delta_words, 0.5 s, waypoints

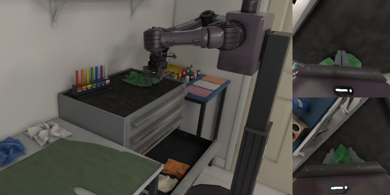R 126 565 1707, -3 100 -1, 34 1 -94, 45. L 58 551 1526, -9 94 34, -96 0 -27, 2. Base. Camera 1545, 3 39 92, 100 -7 0

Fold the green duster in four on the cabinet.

R down 8 near 1 L near 1 tipaway 0 close 2 B500501500
